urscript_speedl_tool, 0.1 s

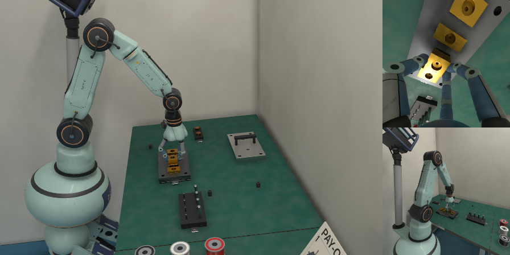R -112 757 1345, -1 100 0, 100 1 8, 23, tips 0 -44 147, 5 4 146, -6 4 146. Base. Camera 817, -3 42 91, 100 7 0

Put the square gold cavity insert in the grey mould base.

speedl(in_tool([0.002, -0.003, 0.029, 0.09, 0.05, 0.01]), a=5)
rq_move(220)
set_thumb([0.000, 0.000, 0.000])
set_index([0.000, 0.000, 0.000])
set_middle([0.000, 0.000, 0.000])
set_base([0.000, 0.000, 0.00])
